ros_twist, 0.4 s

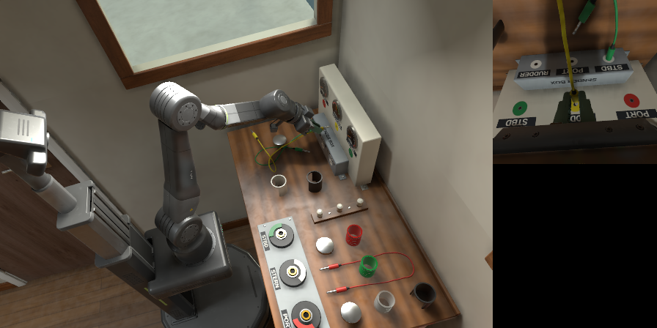R 619 192 1009, 64 -2 -77, 3 100 0, 13. Camera 296 -598 1940, 3 62 -79, 96 -25 -16

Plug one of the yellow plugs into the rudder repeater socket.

twist: {linear: {x: 0.023, y: -0.006, z: -0.011}, angular: {x: -0.01, y: -0.02, z: -0.02}}
gripper: {position: 0.000}
